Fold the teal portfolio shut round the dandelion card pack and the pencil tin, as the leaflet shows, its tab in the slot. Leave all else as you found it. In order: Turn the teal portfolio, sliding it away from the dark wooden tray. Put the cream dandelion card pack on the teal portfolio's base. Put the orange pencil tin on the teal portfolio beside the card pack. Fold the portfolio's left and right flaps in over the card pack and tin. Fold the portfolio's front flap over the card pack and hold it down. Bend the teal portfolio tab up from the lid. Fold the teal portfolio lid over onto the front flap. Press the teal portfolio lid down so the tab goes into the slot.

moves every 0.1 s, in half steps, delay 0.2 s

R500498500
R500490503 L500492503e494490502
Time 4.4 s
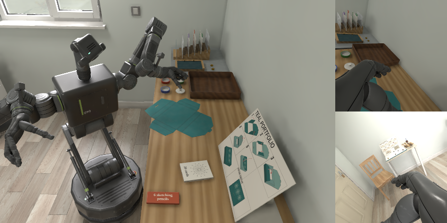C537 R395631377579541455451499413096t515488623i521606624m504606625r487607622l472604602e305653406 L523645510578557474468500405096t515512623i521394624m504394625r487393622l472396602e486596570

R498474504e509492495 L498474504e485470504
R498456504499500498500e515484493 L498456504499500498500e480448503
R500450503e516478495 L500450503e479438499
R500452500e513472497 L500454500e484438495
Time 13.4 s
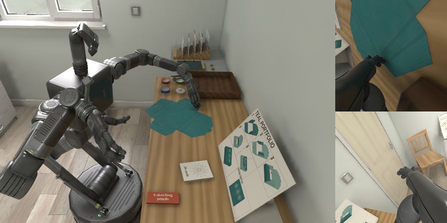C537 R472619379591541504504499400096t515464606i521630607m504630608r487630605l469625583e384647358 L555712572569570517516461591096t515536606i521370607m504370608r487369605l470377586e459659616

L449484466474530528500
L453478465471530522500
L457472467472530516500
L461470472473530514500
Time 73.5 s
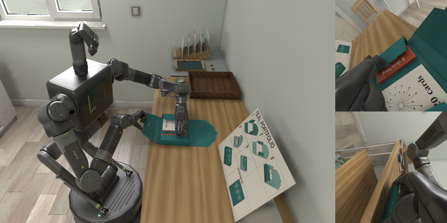C537 R473709499565574513494487599070t516488623i515603625m506544575r490540566l479539560e417712407 L518715499500600499504501600096t515536606i521370607m504370608r488369604l470376585e480688585

R566460497488510507500e568460536
R568474496491506505500 Lt501500501
R566486497495504504500
R558504496t498499500i500503499 Lt501500500
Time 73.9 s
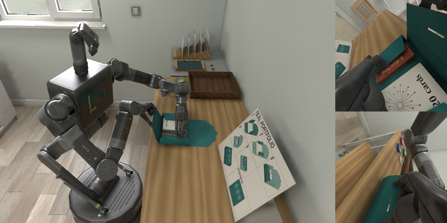C537 R483700498561579501502496600070t517488623i515603625m506544575r490540566l479539560e434703415 L518715499500600499504501600096t514536606i521370607m504369608r488369604l470376585e480688585

R548518496i500504499
R532532496t501500500 Lm500501500
R519540498t501500500i500503499
R504544499 Lm499501500
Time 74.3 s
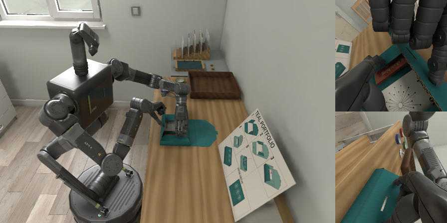C537 R497699498558581497505500600072t514488623i515605624m506544575r490540566l479539560e439699417 L518715499500600499504501600096t515537606i521370607m505369608r488369604l470376585e480688585

R494538499
R489532499t502501501i500499501 L497494500m499500501
R484526499i500498501 L497490500
R484520499t504502501i500497501 L499484498
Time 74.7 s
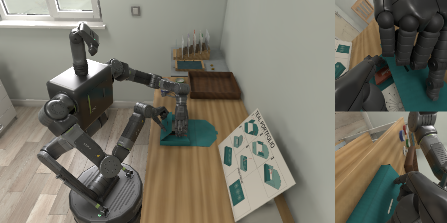C537 R499707497559581497505500600074t513487622i515609623m506544575r490540566l479539560e436702417 L518715499500600499504501600096t515537606i521370607m504370608r488369604l470376585e480688585

L499478498
Rt505502501i501497501 L499470498
Rt506502501 L499460498
Rt506503501i502497501 L500462500
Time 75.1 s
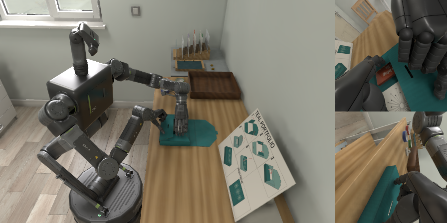C537 R497711498559581497505500600073t513487622i514607623m506544575r490540566l479539560e434704416 L518713499500600499504501600096t515536606i521370607m504370609r488369604l470376585e481687585

L497478500
L497492500
Rt505503501
Ri501497501
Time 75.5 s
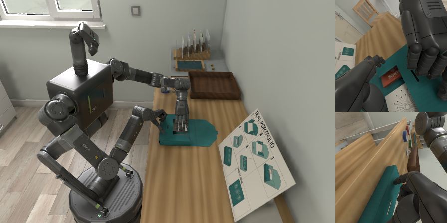C537 R497711498559581497505500600073t515487622i515606623m506544575r490540566l479539560e434704416 L518707499500600499504501600096t516536606i521370607m504370609r488369604l470376585e483685584

Rt505504502
hold
Ri500496501
Rt504504501i501495501
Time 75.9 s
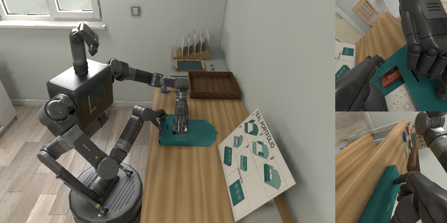C537 R497711498559581497505500600073t515487623i516605623m506544575r490540566l479539560e434704416 L518707499500600499504501600096t516536606i521370607m504370609r488369604l470376585e483685584

Ri501494502
Ri501493502
Ri501492502
Ri501492502
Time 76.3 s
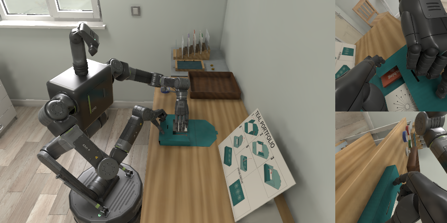C537 R497710498559581497505500600071t516487623i515603624m506544575r490540566l479539560e434704416 L518707499500600499504501600096t516536606i521370607m504370609r488369604l470376585e483685584

Rt503504501i501492502
Ri501492502
Ri501492502
Rt502504500
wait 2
R500504497i502495501 L503490523478500501500
R503504498498500501500t503501500 L507482548456498501500
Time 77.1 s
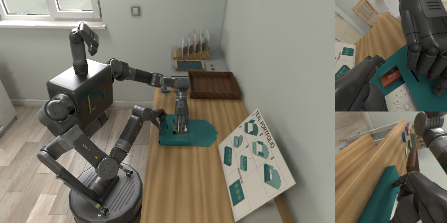C537 R497710498559581498505499600065t516490623i515597626m506544575r490540566l479539560e434704416 L518707499500600499504501600096t516536606i521370607m504370609r488369604l470376585e483685584

L507482565437498503500m500500499
R503504498t502501500 L504488560428500502500
R505504496 L503494550428500502500
Ri502498501 L502498539433498501500
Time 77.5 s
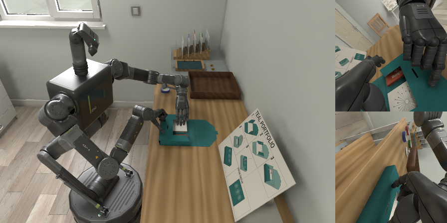C537 R498710498559581498505500600063t517491622i515594626m506544575r490540566l479539560e434704416 L519704506499596473503527596096t516536606i521370607m504370609r488369604l470376585e473686595

Rt500501501 L501498514448498502500
Rt500501500 L500496493468500502500
Ri501499500 L499494476486500501500
Rt501501500i501500500 L498496471
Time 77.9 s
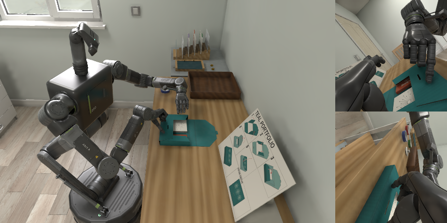C537 R498710498559581498505500600063t517491622i516594627m506544575r490540566l479539560e434703416 L519703513499575434502566575096t516536606i521370607m504370608r488369604l470376585e458696597

R500504497i501501500 L498498471t499500500
Ri501501500 L499500476
Rt502500500i501501500 L500502480
Ri501502499
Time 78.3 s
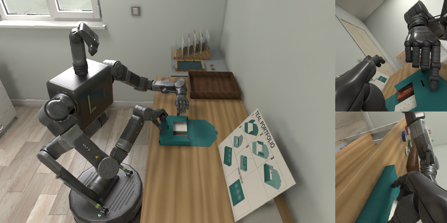C537 R498710498559581498505500600062t517492623i516595626m506544575r490540566l479539560e434703416 L519702508498571429502571571096t516537606i521370607m504370608r488369604l470376585e458700594

L498496504
Ri501503499 L499490518502500499500
L500484523512500499500
L501480517524500499500
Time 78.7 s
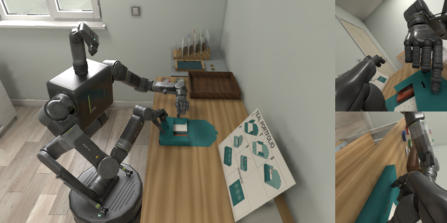C537 R498710498559581497505500600063t517492622i516596626m506544575r490540566l479539560e434703416 L519702506498571429502571571096t515537606i521370607m504370608r488369604l470376585e458700593

Ri501501500 L499476496543502500500
L499476478550502499500
Ri501500500 L499484483537500499500
L500492493
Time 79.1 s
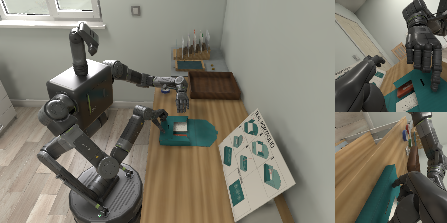C537 R499710498559581497505500600064t517491622i516597626m506544575r490540566l479539560e434703416 L519699510498581442503558581096t515537606i521370607m504370608r488369604l470376585e463692598

Ri501499501
Ri501498501
Ri501498501
hold
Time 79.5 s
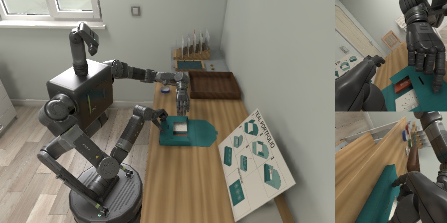C537 R499710498559581497505500600064t517491622i516597626m506544575r490540566l479539560e435703416 L519698508498590456503544590096t515537606i521370607m504370608r488369604l470376585e468686599

hold
Ri501499500
hold
Ri501500500
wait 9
Lt500499502i499502503m500504502r500500501
Lt501493507i497509508m500529508r499516508l500503504
Lt501486512i496516513m501568496r500556508l502527518
Ri500501500 Lt501480514i495517512m502576474r502585479l506568513
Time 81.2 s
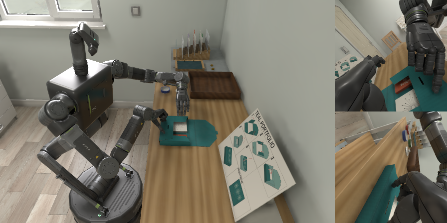C537 R499710498559581497505500600064t517491622i516597626m506544575r490540566l479539560e434703416 L519698508498590456503544590096t515536607i521371608m504372609r488369605l470376585e468686599

Lt501482511i497517510m502556459r503571460l509580480
Lm502524468r503536455l507557458
Lt499494502l504521464
hold
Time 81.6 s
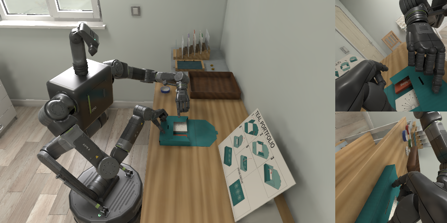C537 R499710498559581497505500600064t517491622i515597626m506544575r490540566l479539560e434703416 L519698508498590456503544590078t516516622i516391622m506453582r489456583l477454588e468686599

hold
Ri501501499 Lr500500499l501500498
Ri501502499
L503500498503496500500t500492502i500508502l500499497
L521504494506478505500t500487502i500513502
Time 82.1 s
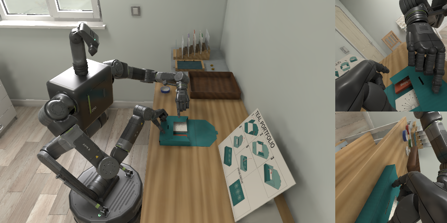C537 R499710498559581497505500600064t517491622i515597626m506544575r490540566l479539560e435703416 L519698508498590456503544590071t515512623i516394624m506457574r490460567l479462563e468686599

Ri501500500 L540508492510460510500t500485500i499516498
R499500498 L552510493515450513500t500488496i500512494
Ri501498501 L554510491515448513500t500491491i500511487
L557510492515446513500t501489484i501511485
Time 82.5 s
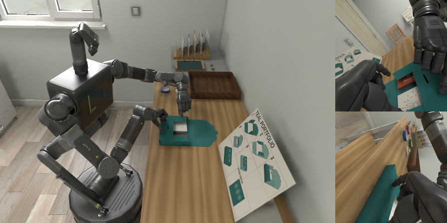C537 R499710498559581497505500600064t517491622i515598625m506544575r490540566l479539560e435703416 L524699508501591460489540591053t515500625i515408625m506457574r490460566l479461560e469685599

Ri501497501 L555510490517446515500t500491486i500507490
Ri501497501 L555510490517446515500t500495491i500503494
Ri501497501 L557510492515446513500t499500499i500499500
Ri501496501 L557510492515446513500t500497500i501503499m500500499r500500499l500500499
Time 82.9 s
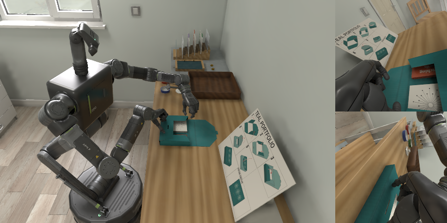C537 R499710498559581497505500600064t517491622i515598626m506544575r490540566l479539560e435703416 L535702507504596471453527584031t516486611i516422610m506457574r490460566l479461560e474682597

L557510492515446513500t500498498i500501499m499500500r500500499
L555510490515446513500t500496499i500502499m500500499
L555512490517446512500t501492497i501507497m500500497r500500497l500500498
Ri501498500 L555510490518448514500t500499500i500501500m501500500r500500501l501500500
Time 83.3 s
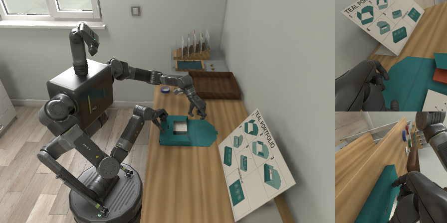C537 R499710498559581497505500600064t517491622i515597626m506544575r490540566l479539560e435703416 L547704506502598483423513563028t516483608i516424608m506457574r490460566l478461559e481684587

L557512492517448515500t501502499i500498500m500500501
L555514493515450513500t500504500
Ri501497501 L550518492514454512500l500500501
L538526494512464509500
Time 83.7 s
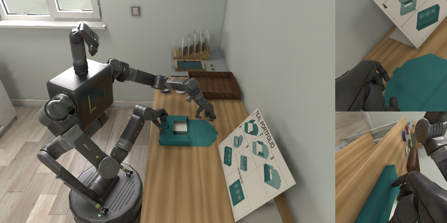C537 R499710498559581497505500600064t517491622i515597626m506544575r490540566l479539560e435703416 L558707504496600494405498531024t516480606i516426607m506457573r490460565l479461559e490684572

Ri501496501 L529538495508476504500
Ri501496501 L519550498504488502500
L512554499
L506538501
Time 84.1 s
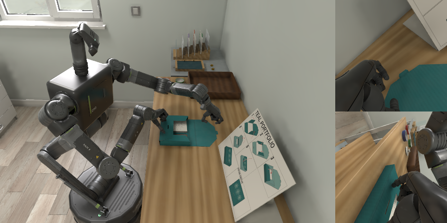C537 R499710498559581497505500600064t517491622i515597626m506544575r490540566l479539560e435703416 L567713504490599500401490505027t516482606i516423607m506457574r490460566l479461560e495683560

hold
L499498498
hold
hold
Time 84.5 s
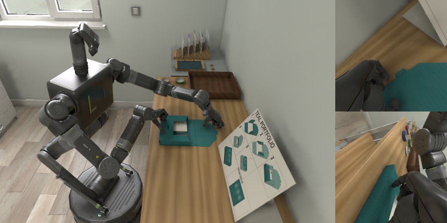C537 R499710498559581497505500600064t517491622i515596626m506544575r490540566l479539560e435703416 L569721504489599500401489503027t516482606i516423607m506457574r490460566l479461560e494685558

hold
Ri501497501
hold
hold
Ri501498500
Ri501499500
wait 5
Ri501499500
hold
hold
hold
Ri501498501
hold
hold
hold
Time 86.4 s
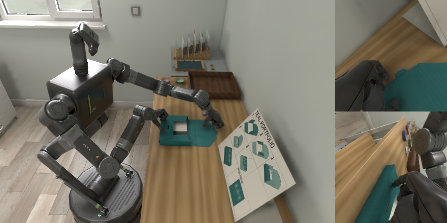C537 R499710498559581497505500600064t517491622i515597626m506544575r490540566l479539560e435703416 L569721504490599500401490503027t516482606i516423607m506457574r490460566l479461560e494685558

hold
hold
Ri501499500
hold
hold
Ri501499500
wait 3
Ri501498501
hold
Ri501497501
hold
hold
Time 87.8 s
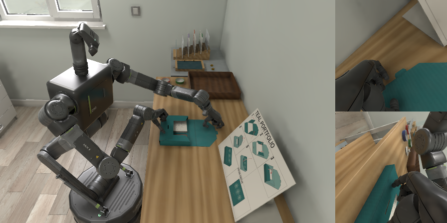C537 R499710498559581497505500600064t517491622i515597626m506544575r490540566l479539560e435703416 L569721503490599500401490503027t516482606i516423607m506457574r490460566l479461560e494685558

Ri501498500
hold
L497498500
Ri501498501 L496506498
L496512498
Ri501497501 L493510498
L489504499
Ri501498500 L487502500i500500501
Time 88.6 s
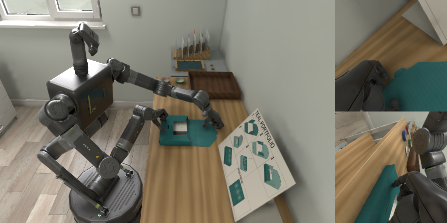C537 R499710498559581497505500600064t517491622i515596626m506544575r490540566l479539560e435703416 L569722503490599500401490503027t516482606i516424607m506457574r490460566l479461560e494686558

L487502500
L490502500
L490502500
Ri501498501 L493500500i500501501
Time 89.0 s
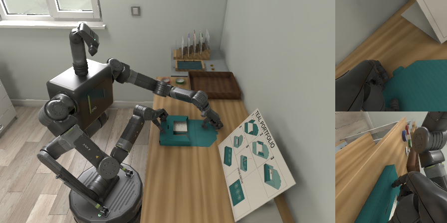C537 R499710498559581497505500600064t517491622i515597626m506544575r490540566l479539560e435703416 L567722503490600500401490503027t516482606i516423607m506457574r490460566l479461560e493687559

Ri501497501 L494496499i500502501
L497492500i500503501
L497486500i500504501
L496478501
